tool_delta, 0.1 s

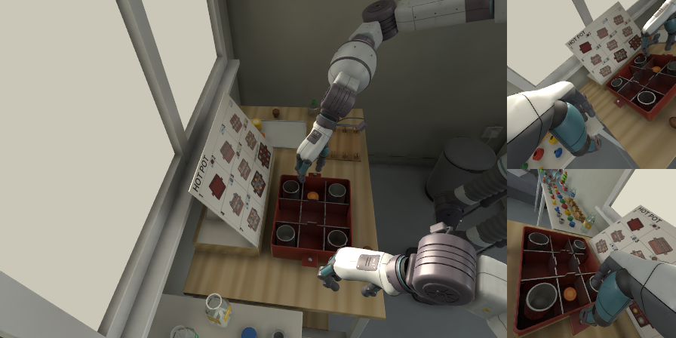R 120 814 698, -3 100 -2, -79 -4 -62, 35, tips 22 19 154, 22 94 155, 8 54 89. L 157 715 281, 0 100 0, 91 0 -42, 44, tips 21 -26 153, 30 -90 155, 6 -90 154. Base. Camera 928, -6 74 67, 100 9 0

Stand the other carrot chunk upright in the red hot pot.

R451480497500500500499t499502500i500501500m500500503 L501500500500500500499t500500500i500500500m500500500 B500500500
